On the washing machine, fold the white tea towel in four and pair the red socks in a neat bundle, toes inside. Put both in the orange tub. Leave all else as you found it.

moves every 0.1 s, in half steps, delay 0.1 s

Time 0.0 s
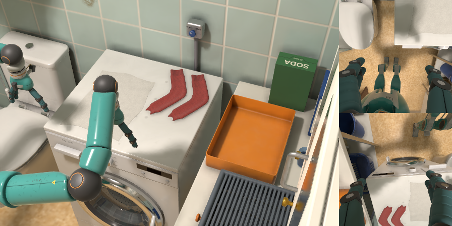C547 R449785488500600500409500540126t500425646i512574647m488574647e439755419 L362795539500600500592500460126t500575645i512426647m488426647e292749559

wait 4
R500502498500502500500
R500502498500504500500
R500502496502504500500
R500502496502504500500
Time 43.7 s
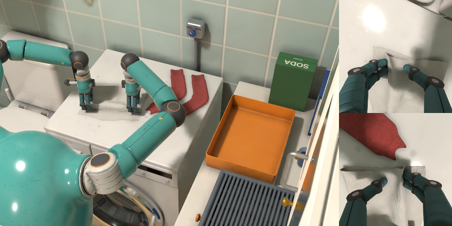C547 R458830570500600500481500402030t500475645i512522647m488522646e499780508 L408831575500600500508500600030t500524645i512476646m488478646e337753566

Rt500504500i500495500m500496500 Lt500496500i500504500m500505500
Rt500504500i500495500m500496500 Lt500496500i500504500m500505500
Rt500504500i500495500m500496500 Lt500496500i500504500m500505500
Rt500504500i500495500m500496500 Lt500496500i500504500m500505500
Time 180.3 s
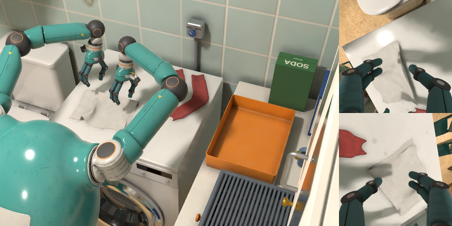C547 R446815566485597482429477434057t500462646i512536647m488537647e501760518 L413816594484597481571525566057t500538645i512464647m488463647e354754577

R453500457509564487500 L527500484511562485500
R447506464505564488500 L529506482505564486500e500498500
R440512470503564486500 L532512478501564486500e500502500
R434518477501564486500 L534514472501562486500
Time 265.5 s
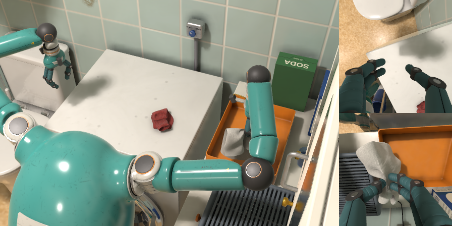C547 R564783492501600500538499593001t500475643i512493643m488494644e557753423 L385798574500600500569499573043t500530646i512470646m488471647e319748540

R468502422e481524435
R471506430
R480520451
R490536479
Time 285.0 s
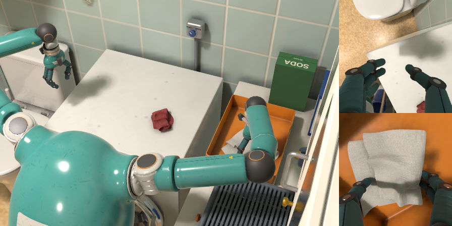C547 R573829510506600504580492559103t500438646i512559647m488558647e560757434 L385798574500600501569499573043t500530646i512470646m488471647e319748540

R496500500t500506499i500495500m500495500
R496502500t500507499i500496500m500497500
R498502502t500502500i500499500
R498500502t500509501i500488500m500488500
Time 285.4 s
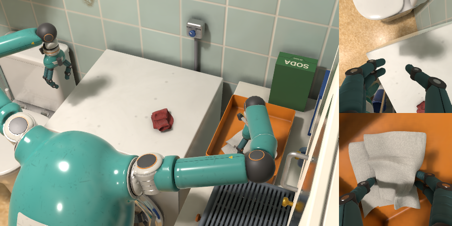C547 R572829510506600504580492559087t500447646i512551647m488550647e560757435 L385798574500600501569499573043t500530646i512470646m488471647e319748540

R496500500t500523499i500477498m500477498
R496500500t500530497i500473497m500473497
R498502502t500520496
R496502502t500513497i500484498m500484498
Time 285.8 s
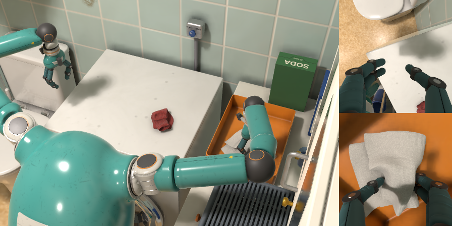C547 R572829510506600504580492559039t500471644i512528645m488527645e560757435 L385798574500600501569499573043t500530646i512470646m488471647e319748540

Rt500505499i500490500m500490500
R496500500t500501501i500494501m500495501
Rt500498501m500498501
R496500502t500498501i500499501m500499501
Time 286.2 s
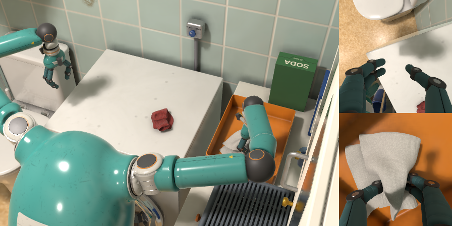C547 R571829511506600504580492559023t500476643i512517645m488516645e560757435 L385798574500600501569499573043t500530646i512470646m488471647e319748540

Rt500498501
Rt500498501i500500501m500500501
hold
Rt500499501
hold
Rt500499500
R496496498t500493501i500508502m500508502
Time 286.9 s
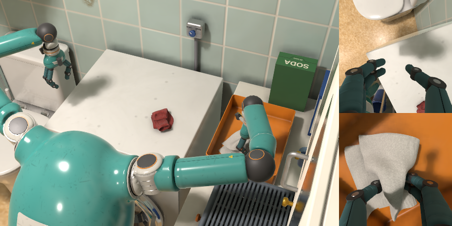C547 R570829511506600504580492559026t500474645i512517646m488516646e560757435 L385798574500600501569499573043t500530646i512470646m488471647e319748540

R494492496t500483501i500523502m500523502
R494490494t500477500i500532500m500532500
R496492494t500481500i500526499m500526499
R494496494
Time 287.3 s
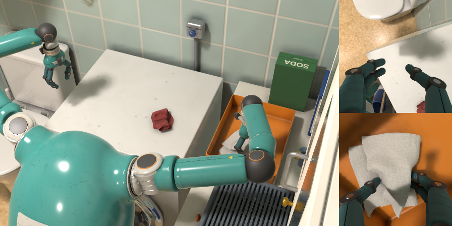C547 R569827510507600504580492559075t500452646i512545648m488544648e560757434 L385798574500600501569499573043t500530646i512470646m488471647e319748540

R494498496
R494500496
R494500494
R494500494
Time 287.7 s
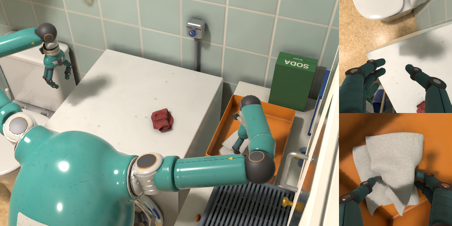C547 R568827509506600504580492559085t500448646i512551647m488550647e560757433 L385798574500600501569499573043t500530646i512470646m488471647e319748540

R494500494
R494500496m500501500
R494500496
R494500494
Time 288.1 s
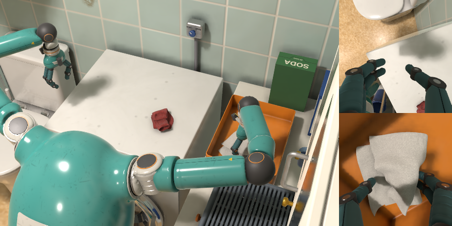C547 R566827508506600504580492559086t500448646i512551647m488551647e560756432 L385798574500600501569499573043t500530646i512470646m488471647e319748540

R494500494
R494500496
R494500496
R494500494
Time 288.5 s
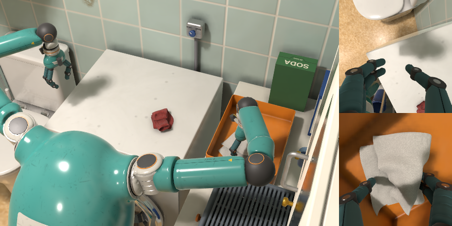C547 R565827507507600504580492559086t500448646i512551647m488551647e560756431 L385798574500600501569499573043t500530646i512470646m488471647e319748540

R494500494
R494500496
R494500496
hold
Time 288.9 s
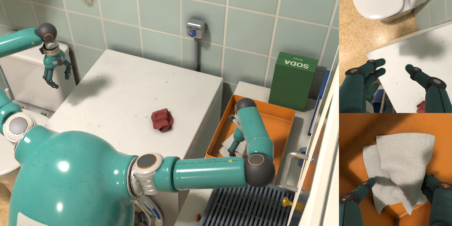C547 R564827506506600504580492559086t500448646i512551647m488551647e559756430 L385798574500600501569499573043t500530646i512470646m488471647e319748540

R500500498
hold
hold
R504484504t500504500i500497500m500496500
R509468507t500512500i500489500m500489500
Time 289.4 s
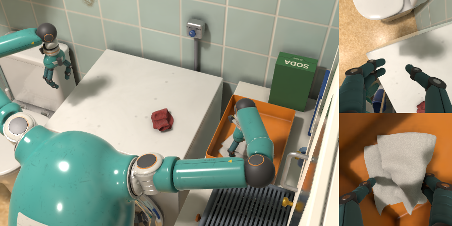C547 R564827506506600504580492559086t500448646i512551647m488551647e559756430 L385798574500600501569499573043t500530646i512470646m488471647e319748540

R513462509i500489500m500489500
R513466509t500508500i500489500m500489500
R513474509500500502500t500504500i500488500m500488500
R513482509498500504500t500504500i500488500m500488500
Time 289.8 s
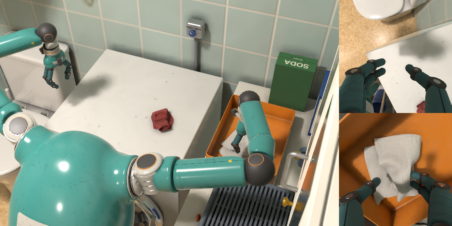C547 R566819508506600504580492559062t500459646i512539647m488538647e559756431 L385798574500600501569499573043t500530646i512470646m488471647e319748540

R513488507496500504500t500510500i500488500m500488500
R513490509496500504500t500512500i500494500m500494500
R515490509t500512500i500494500m500494500
R515492509498500504500t500508498i500492498m500492498
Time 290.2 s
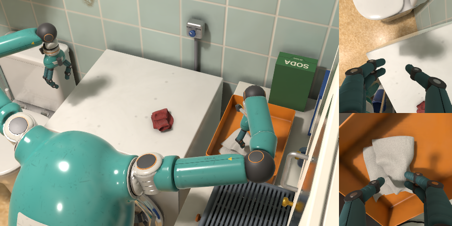C547 R569816509503600502581496559040t500470646i512527647m488526647e560756434 L385798574500600501569499573043t500530646i512470646m488471647e319748540

R515492507496500504500t500504500i500497500m500498500
R513492507496500504500t500501500e499494518
R506494506
hold
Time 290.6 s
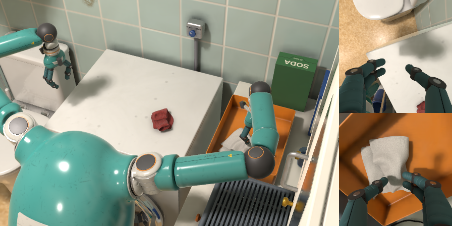C547 R572815511500600500581500559031t500475646i512523647m488523647e560755437 L385798574500600500569500572043t500530646i512470646m488471647e319748540

hold
R502502500
R502504500
R500518502
R500534502
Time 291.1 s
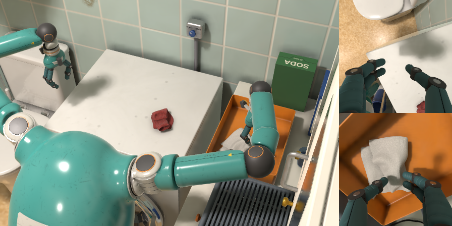C547 R572815511500600500581500559031t500475646i512523647m488524647e560755437 L385798574500600501569499573043t500530646i512470646m488471647e319748540

R500540502
R500540502
R500534500
R498530498
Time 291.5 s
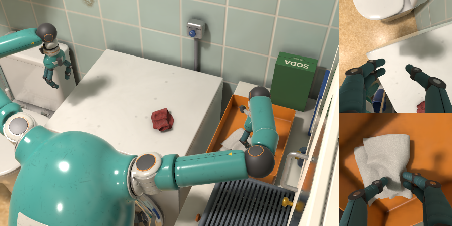C547 R572823512500600500581500559031t500475646i512523647m488524647e560756438 L385798574500600501569499573043t500530646i512470646m488471647e319749540

R498526498
R498524498
R498516500
hold
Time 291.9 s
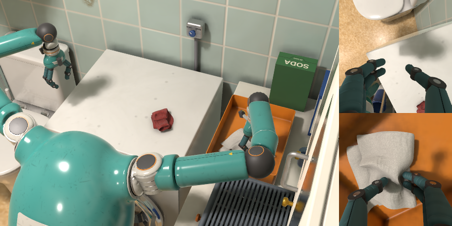C547 R571829511500600500581500559031t500475646i512523647m488523647e561757439 L385798574500600501569499573043t500530646i512470646m488471647e319748540

Ri500501500
Rt500501500
hold
R500506500500500498500m500501500
R500508500502500496500
R500508500
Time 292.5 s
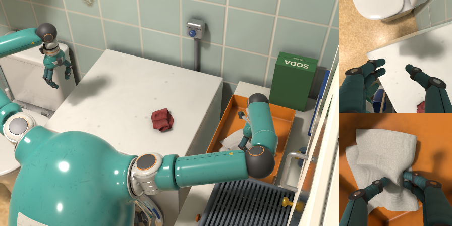C547 R571829511500600500581499559031t500476646i512524647m488523647e561757439 L385798574500600501569499573043t500530646i512470646m488471647e319748540

hold
Rt500499500
hold
Rt500495500i500504500m500504500
R500506498t500485500i500512500m500512500
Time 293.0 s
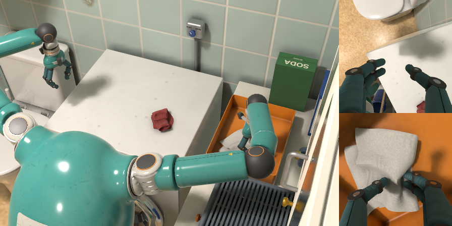C547 R571830511501600501581498559032t500475645i512524647m488525647e561757438 L385798574500600501569499573043t500530646i512470646m488471647e319749540

R498506496t500474500i500520500m500520500
R494506494t500472500
R494506494t500476499
R494506494t500484499
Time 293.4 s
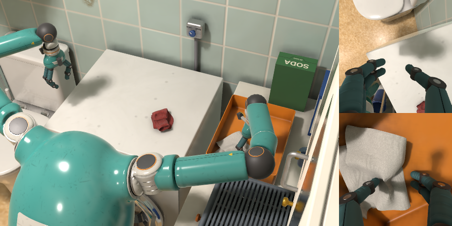C547 R570830511501600501581498559076t500450644i512543647m488543647e561757438 L385798574500600500569499573043t500530646i512470646m488471647e319749540

R494504494t500491499
R496502494t500497500
R496502494t500501501
R494502494t500504501
